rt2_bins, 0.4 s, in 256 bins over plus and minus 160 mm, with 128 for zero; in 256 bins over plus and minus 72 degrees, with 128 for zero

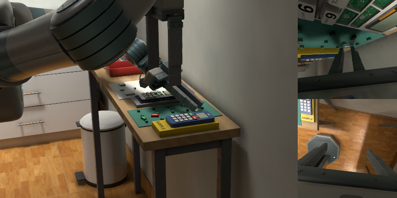R 417 -363 254, 0 0 -100, 0 -100 0, 128. L 635 -13 24, 49 -70 -52, 82 57 -1, 22. Camera 92 -1325 555, 27 90 -34, 95 -30 -3

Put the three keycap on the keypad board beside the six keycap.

0 128 128 128 128 128 128 0 129 128 131 128 128 128 211
